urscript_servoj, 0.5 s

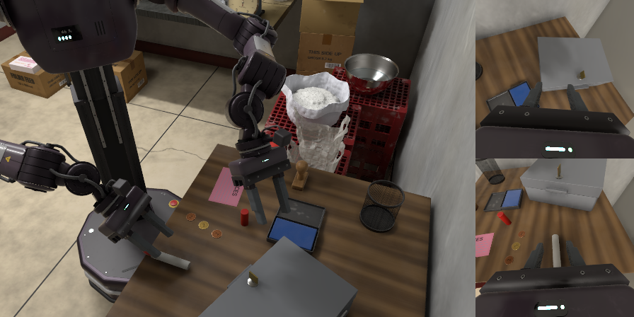R joints 50 29 -65 87 -34 -25 -115, 621 28 68, 54 54 -65, 71 -71 0, 45. L joints 61 38 -48 77 -63 -44 -69, 714 243 163, 63 2 -77, 18 -98 12, 50. Torso joints 808. Camera 1149 -20 783, -67 29 -68, 40 92 -1
servoj([0.8710, 0.5088, -1.1261, 1.5181, -0.5914, -0.4336, -2.0112]) # right
rq_move(150) # right
servoj([1.0698, 0.6617, -0.8403, 1.3478, -1.1042, -0.7654, -1.1968]) # left
rq_move(139) # left
set_torso([0.808])

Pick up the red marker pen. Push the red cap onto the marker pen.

servoj([0.8723, 0.5061, -1.1265, 1.5111, -0.5914, -0.4307, -2.0129]) # right
servoj([0.7454, 1.1135, -0.9378, 1.9971, -0.6614, -0.8643, -1.3159]) # left
